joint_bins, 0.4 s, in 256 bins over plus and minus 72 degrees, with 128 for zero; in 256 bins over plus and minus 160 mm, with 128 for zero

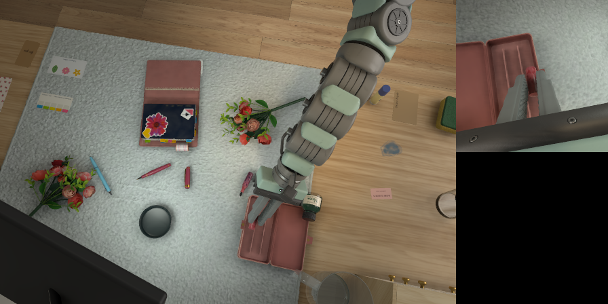R joints 19 -4 -30 22 -65 -13 160, 611 24 75, 59 -26 -76, -3 -95 31, 15. Torso joints 498. Base. Camera 684 -30 891, -26 -6 -96, -19 98 -1

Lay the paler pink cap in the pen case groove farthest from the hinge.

131 128 130 127 129 129 130 23 128 128 128 128
